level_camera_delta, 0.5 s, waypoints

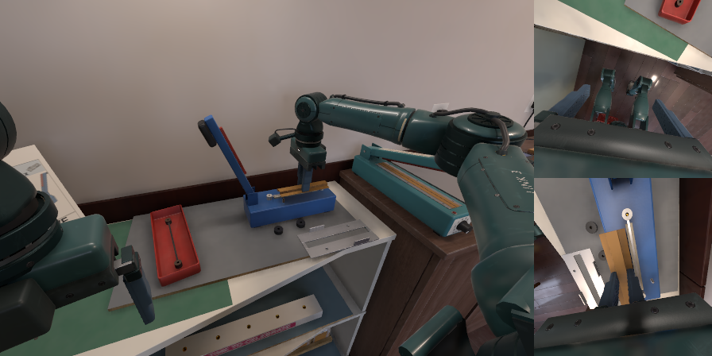R 100 334 535, -1 100 0, -31 0 95, 15. L -183 248 113, 0 100 0, 87 0 49, 110. Base. Camera 451, 0 51 86, 100 0 0

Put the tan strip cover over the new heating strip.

R485516523501500500494 L500501500500500500500 B500500500
